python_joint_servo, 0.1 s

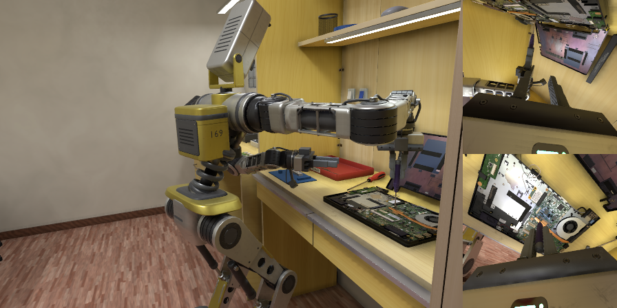R joints 98 98 -94 116 91 -95 167, 308 -451 125, 0 0 -100, 51 -86 0, 13. L joints 32 -3 -89 108 -34 -42 62, 260 -274 140, 46 -89 0, 89 46 0, 36. Torso joints 312. Base. Camera -572 -837 399, 58 78 -22, 80 -60 -5
right.servo_j([1.711, 1.708, -1.632, 2.021, 1.584, -1.653, 2.915])
right.gripper.move(0.013)
left.servo_j([0.561, -0.052, -1.555, 1.891, -0.595, -0.729, 1.076])
left.gripper.move(0.036)
torso.move(0.312)
base.move(0.000, 0.000, 0.000)

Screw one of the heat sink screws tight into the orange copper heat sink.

right.servo_j([1.801, 1.713, -1.710, 2.019, 1.583, -1.663, 2.700])
right.gripper.move(0.000)
left.servo_j([0.560, -0.051, -1.557, 1.889, -0.599, -0.727, 1.080])
torso.move(0.313)
